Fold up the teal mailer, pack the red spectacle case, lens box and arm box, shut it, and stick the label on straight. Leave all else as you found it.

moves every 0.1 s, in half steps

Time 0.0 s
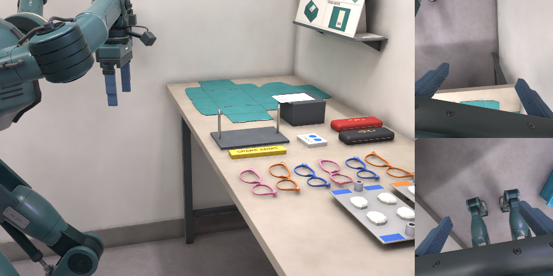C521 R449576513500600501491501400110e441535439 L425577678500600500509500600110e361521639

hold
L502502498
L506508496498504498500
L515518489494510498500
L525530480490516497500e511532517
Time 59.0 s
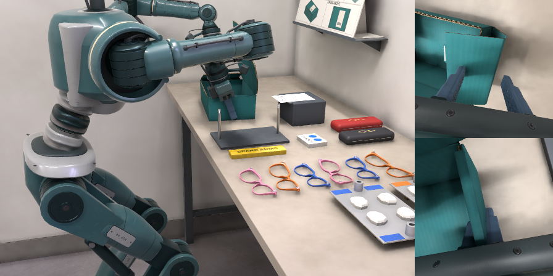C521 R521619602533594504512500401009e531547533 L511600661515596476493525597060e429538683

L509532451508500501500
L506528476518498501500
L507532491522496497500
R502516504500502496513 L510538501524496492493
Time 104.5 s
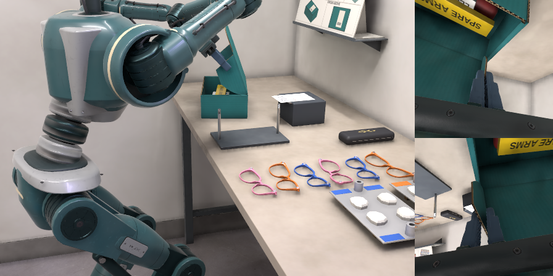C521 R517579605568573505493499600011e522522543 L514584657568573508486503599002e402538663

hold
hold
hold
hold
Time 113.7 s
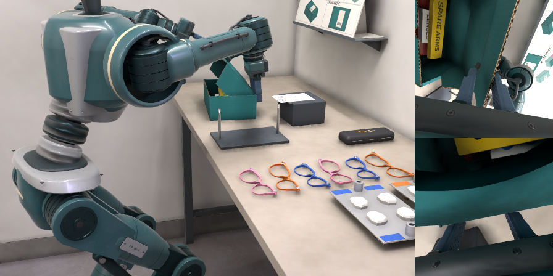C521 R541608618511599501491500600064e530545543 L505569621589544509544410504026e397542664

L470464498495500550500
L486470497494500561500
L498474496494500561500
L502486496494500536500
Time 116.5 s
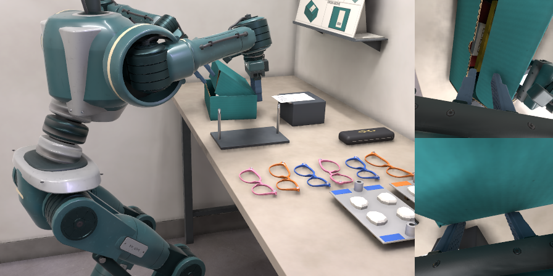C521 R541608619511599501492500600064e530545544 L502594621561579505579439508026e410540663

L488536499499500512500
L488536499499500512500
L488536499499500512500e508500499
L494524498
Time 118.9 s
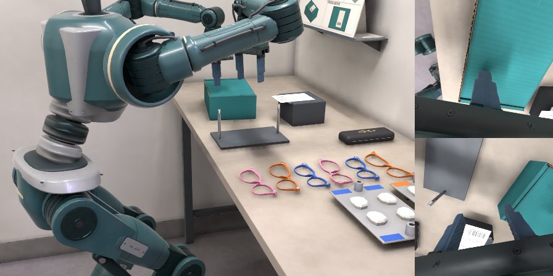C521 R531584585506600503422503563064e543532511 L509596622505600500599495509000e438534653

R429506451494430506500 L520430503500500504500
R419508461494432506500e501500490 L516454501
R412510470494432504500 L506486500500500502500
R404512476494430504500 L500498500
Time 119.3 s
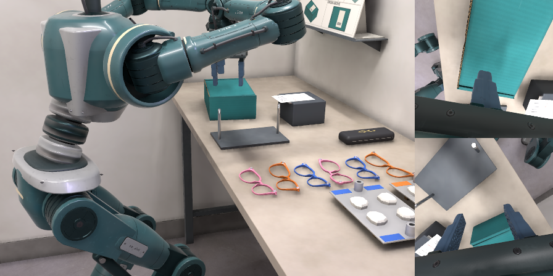C521 R513586577502600502401502515064e544532507 L512588622504600500599496509000e441531651

R411512484494436504500
R443508492496462504500
R480502497
hold
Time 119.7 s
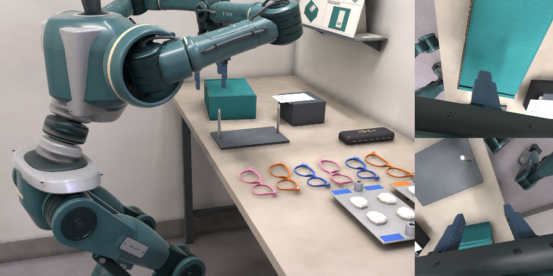C521 R503587575500600500400500491064e543533512 L512588622503600500599497509000e441531651

R502500500500500500500
hold
R506500504502500496484
R537500518504496474500
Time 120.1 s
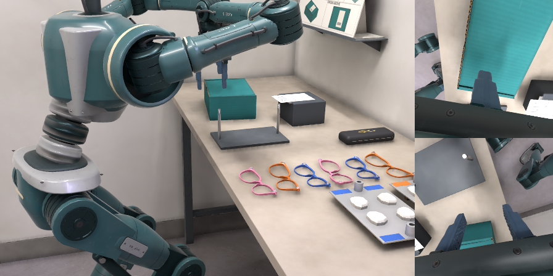C521 R505587576504600501401504491056e543533512 L512588622503600500599497509000e441531651

R572500531509492451500
R587500538510492441500
R589500538510492437500e482470525
R593502540512490435500e482476525 Le498492500
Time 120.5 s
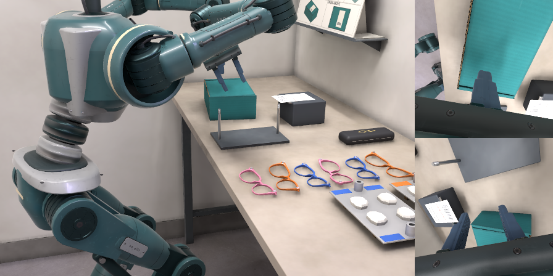C521 R523588584546588509413547486048e540527516 L512588622503600500599497509000e441531651

R593506540512488437500e488488525
R595516540512490439500e490502531 L500500500
R595530540510490443500
R582554533507492457500
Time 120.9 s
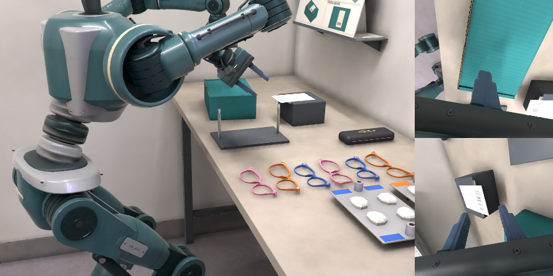C521 R542591592575563519439578486048e538528523 L512588622503600500599497509000e441530650

R566570524504496474500
R537548512503498488500
R512518503
hold
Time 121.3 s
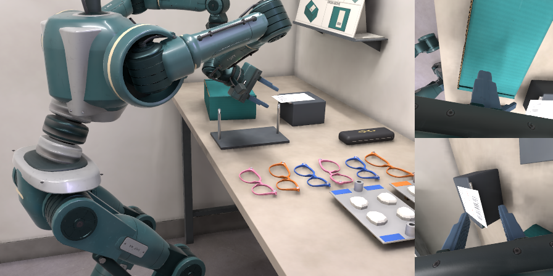C521 R551601595582553521449585486048e538534527 L512588622504600500599496509000e441530650

hold
R516504505500500500484
R533508512
R539510513
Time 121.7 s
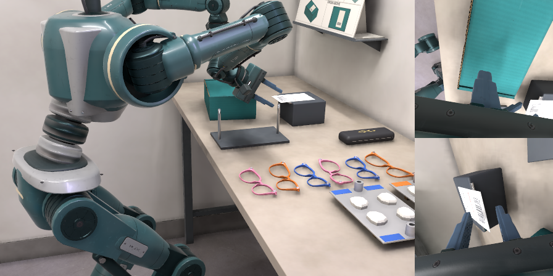C521 R555602596582553521449585487035e539535526 L512588622504600500599496509000e441530650

R537508512500500500470
R520496505
R504486500
R500486500
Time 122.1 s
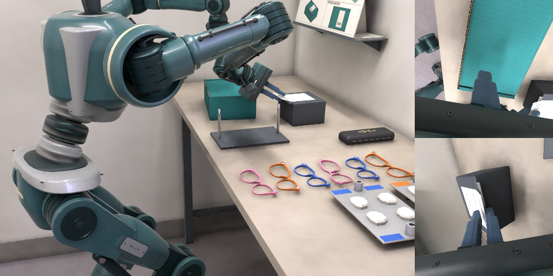C521 R559601597582553521449585487009e539535525 L512588622504600500599496509000e441530650

hold
hold
R500500500500500500491
hold
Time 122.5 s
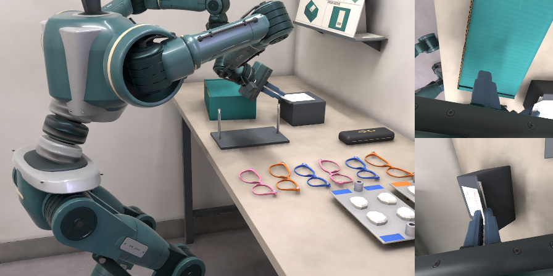C521 R559600598582552521449585487002e539535525 L512588622504600500599496509000e441530650

hold
hold
R496504498
R496490498
R494472498
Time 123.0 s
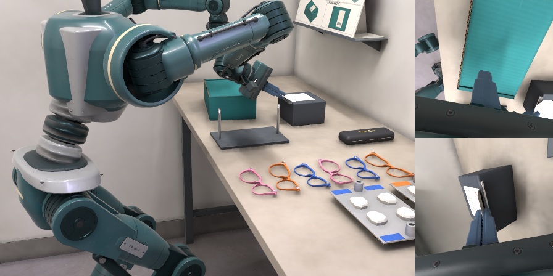C521 R559600598583552521450585487000e539534525 L512588622503600500599497509000e441530650

R490444497e493462486
R490424499e491450481
R492418499
R494424498
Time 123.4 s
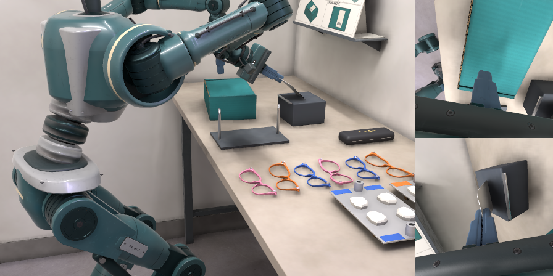C521 R557584597582553522449585487000e537525521 L512588622504600500599496509000e441530650

R496454498
R498486500
hold
hold
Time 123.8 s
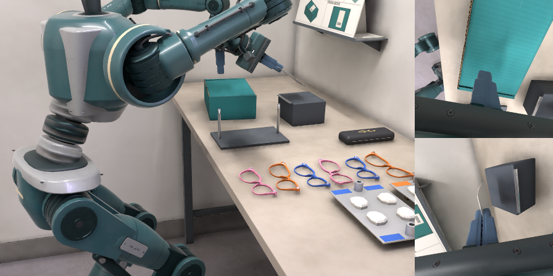C521 R557578597582553521449585486000e537522520 L512588622503600500599497509000e441530650

R500500500
B501504495
B502511487
B502519479
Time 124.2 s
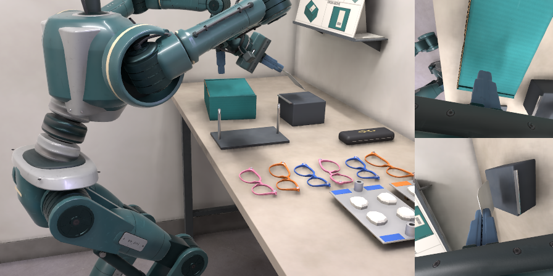C521 R557578596583553520449585487000e536522519 L513588622503600500600497508000e442530652

B503525472
B505529467
B505531464
B505531463
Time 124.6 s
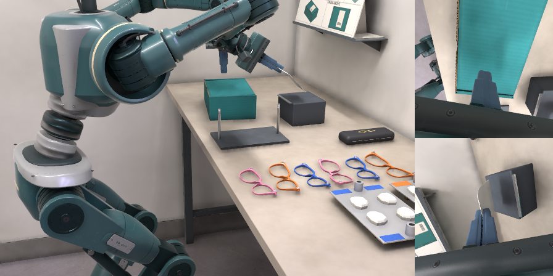C521 R557578595584553512448585492000e528522520 L515588625503600500600497498000e448530661

B505530465
B504526470
B503520477
B502514484
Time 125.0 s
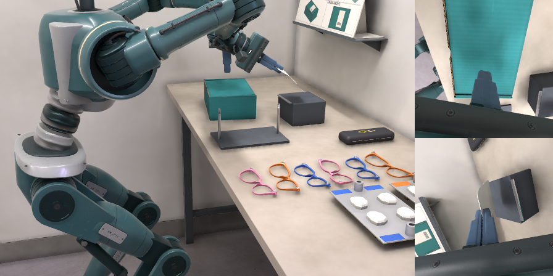C521 R557578593585553504448585497000e521522521 L518588626503600499599497489000e454530669

B501506492
hold
hold
hold
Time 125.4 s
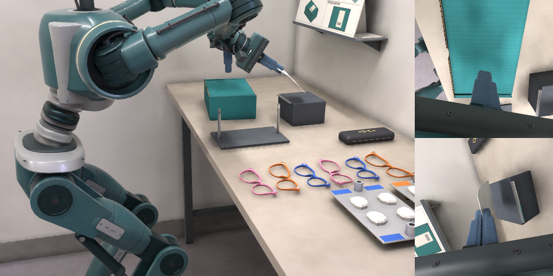C521 R557578592585553503447585498000e520522521 L519588626503600499599497487000e455530670

hold
hold
L530468492500490502500
L559442486500478504500
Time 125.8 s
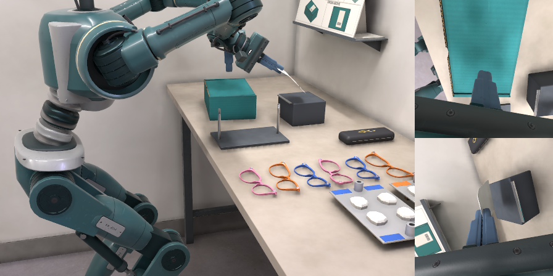C521 R557578592585553503448585498000e520522521 L521585626503600499599497490000e457529668

L579446479500474506500
L587462476498474504500
L563476482498480502500
L533486488
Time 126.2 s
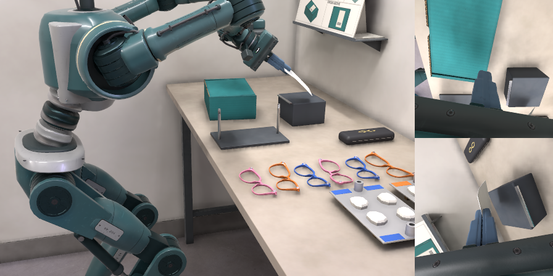C521 R562579589580560498441580509000e521524518 L535578623504600499600496503000e465528657

hold
hold
hold
R479498521 L503498482
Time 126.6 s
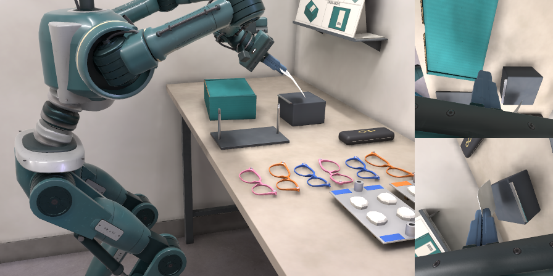C521 R559578590582558504442581506000e521523517 L536577624504600497600496505000e466529657

R449496544
R431492555487498489500
R411490574
R397484585
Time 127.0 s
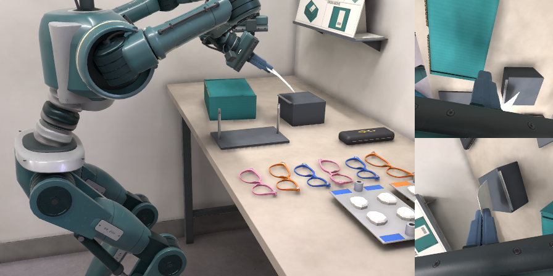C521 R546578600584554508446584500000e519523528 L537576624503600496600498505000e466528656

R403486577490502495500
R416496566
R418498564
R418502564496500500500
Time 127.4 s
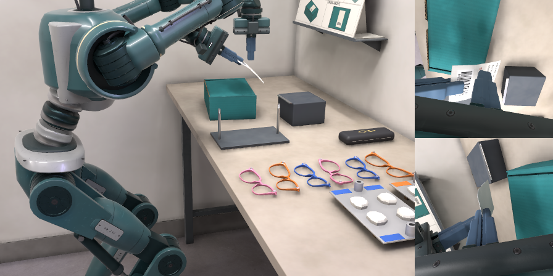C521 R526576616585553505447585497000e510523549 L537577622500600499600500507000e468528653

R434520559498498500500
R453534549
R476526528500498500500
R493508509
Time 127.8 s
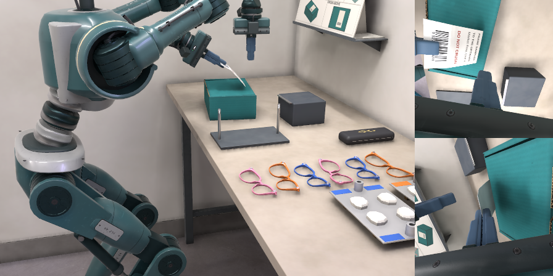C521 R515581626585553505447585496000e503527562 L537577622500600500600500507000e468528653

R500500500
hold
hold
hold
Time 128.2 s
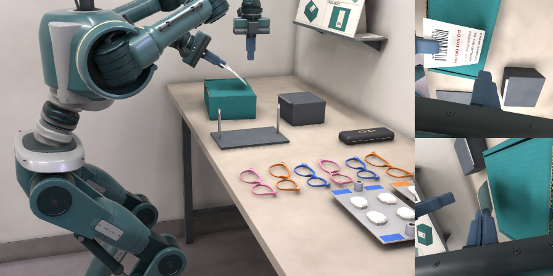C521 R515582626585553506447585496000e503527561 L537577622500600500600500507000e468528653

hold
R502498500
hold
hold
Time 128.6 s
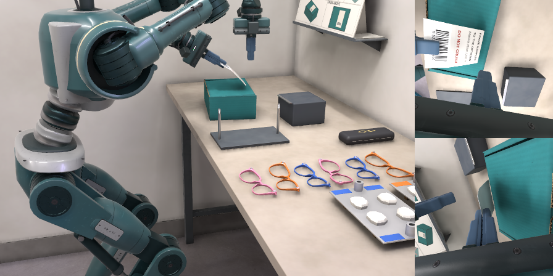C521 R515581626585553506447585496000e503527561 L537577622500600500600500507000e468528653

hold
R496512500 L499512512500500498500
R494522500 L496526524502498494500e488502525
R494524500 L494534526502498494500
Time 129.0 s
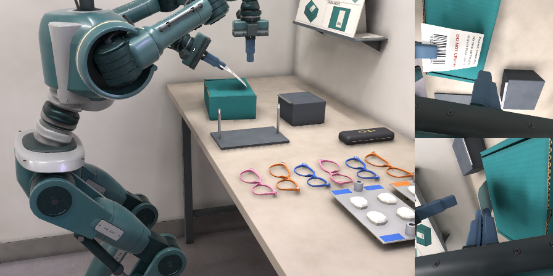C521 R514583626585553506447585496000e503528562 L536579624502600500600498508000e467528656

R494524498 L491534519500500496500
R490526499 L491538513500500498500
R486528501 L491540509
R486532499 L488540503500500498500
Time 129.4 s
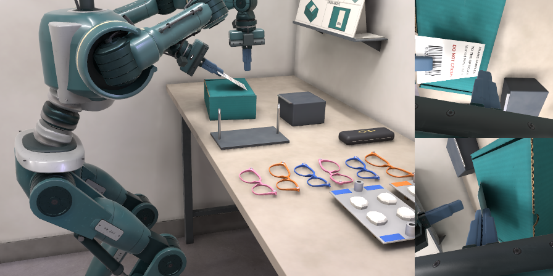C521 R512589626585553506447585496000e502531564 L534588628504600500600496508000e464532661

R488534499 L488540501
R488534499 L488540501e495512512
R490532499 L488538501e495508510
R494520500 L490536499
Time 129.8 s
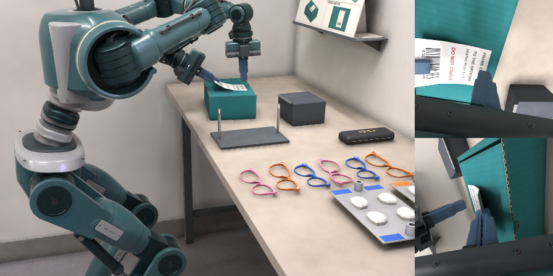C521 R509597626585553506447585496000e501535567 L531597628505600500600495508000e463535664

L494534498
L498528500
L500520500
R500500500
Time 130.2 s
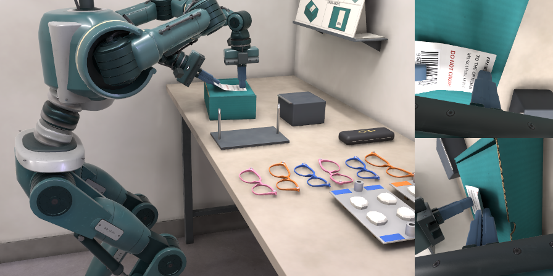C521 R509597626585553506447585496000e501536567 L531602628505600500600494508000e463537665

L500514500
hold
hold
R500500500500502500514
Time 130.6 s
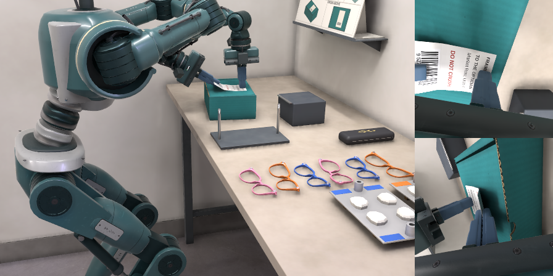C521 R509597626585553506447585496000e501536567 L531602628506600500600494508000e463537665

L500512500
hold
R500500500
R498498500
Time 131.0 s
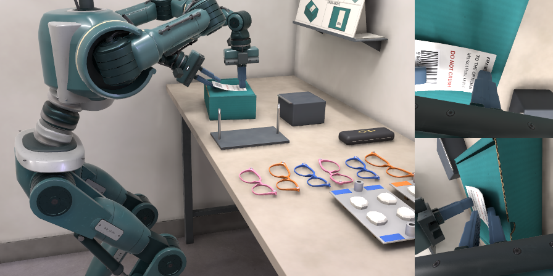C521 R509597626585553505447585497014e501536567 L531602628506600500600494508000e463537665

R496494500
R480490499
R458488499
R443478482500500502516 L498500500
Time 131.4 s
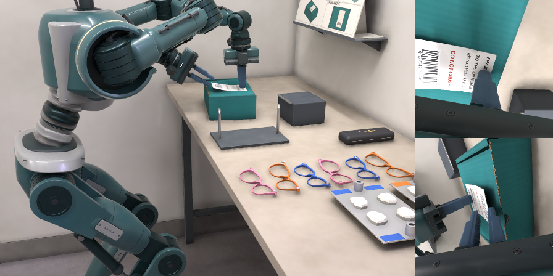C521 R502595625585553505447585496014e499535569 L531602628506600500600494508000e463537665

R443460454500500504500e489454491 L496482500
R453452429501500510500e494418468 L476472498
R470456408499500516500e502404444 L444480496
R485464397497502522500e509402421 L440504496
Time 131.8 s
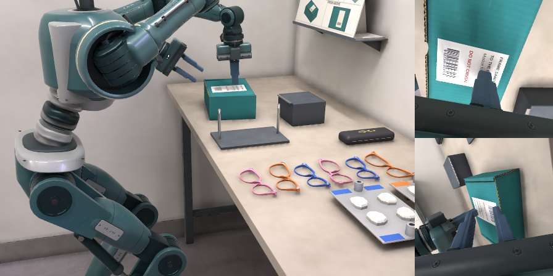C521 R493586608579560506440580496030e498520562 L523598627505600500600495508000e459534668

R495472392498502526500e522420404 L466522498
R499476390498502528500e541452391 L492526499
R503478390498502528500e552478382 L500524500
R502484416497502522500 L500516500
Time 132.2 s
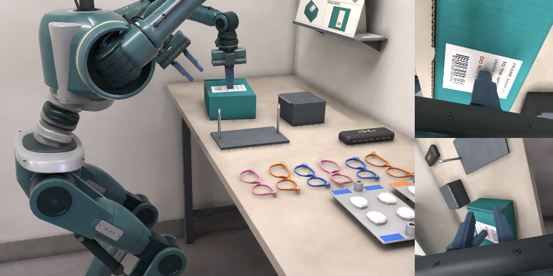C521 R493580585566575505425566495030e506508539 L520602627506600500600494508000e457536670

R501492460
L498500500
L494480500e496484498
R502500500 L476472498
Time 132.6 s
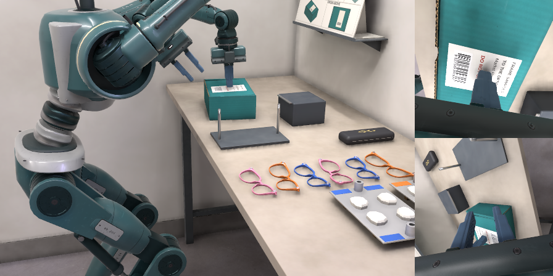C521 R493580582564577504424564495030e509508533 L519600627505600500600495508000e457534670

L444482496
L442504496
L468522498
L490528499
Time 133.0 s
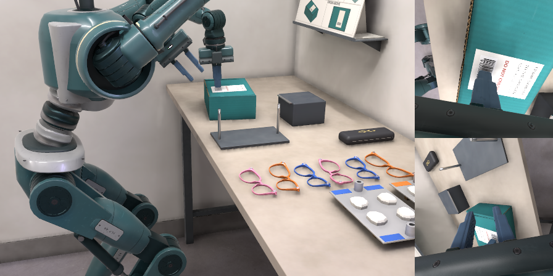C521 R493579582564577504424564495030e509508533 L510601626505600500600495508000e451533675

L498522500
L500514500
hold
L500498500
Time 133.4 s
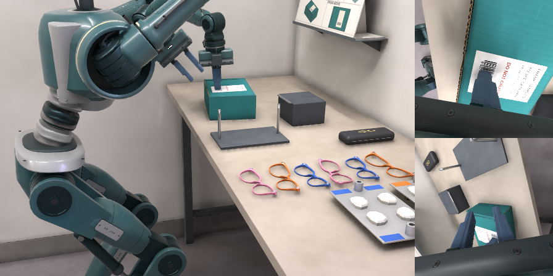C521 R493579582564576504424564495030e509508533 L510603626505600500600495508000e452534675

L500472500e496480496
L504442504500500500540
L511422507500500500540
L517418511500500500540
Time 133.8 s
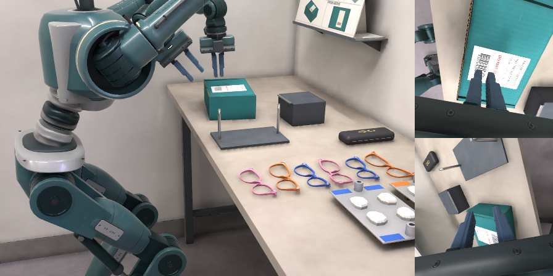C521 R493580582564577504424564495030e509508533 L511589627505600500600495508013e450529674

L519416511500500500540
L519416509500500500540e499464482
L519418509502500500540
L515436507502500500540
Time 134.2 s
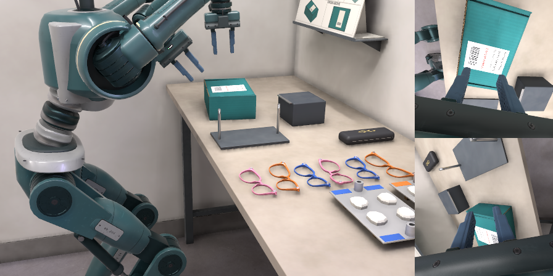C521 R493580582564577504424564495030e509508533 L515573629505600500600495508045e450522671

L506472504500500500540
L502496502500500500540
L500502500500500500538
hold
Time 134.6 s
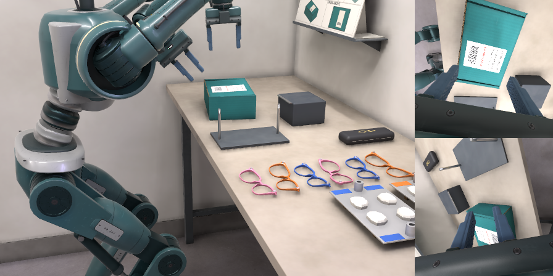C521 R493580582564577504424564495030e509508533 L516569630505600500600495508085e450521670

hold
hold
hold
hold
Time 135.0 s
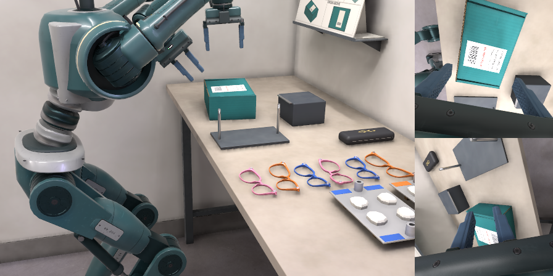C521 R493580582564577504424564495030e509508533 L516569630505600500600495508101e450521670

hold
hold
hold
hold
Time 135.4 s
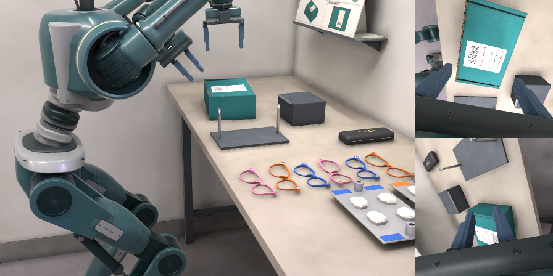C521 R493580582564577504424564495030e509508533 L516569630505600500600495508101e450521670

hold
hold
hold
hold
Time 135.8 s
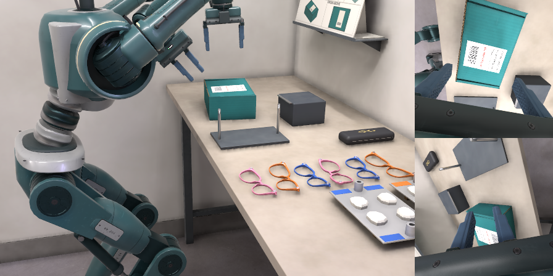C521 R493580582564577504424564495030e509508533 L516569630505600500600495508101e450521670

done
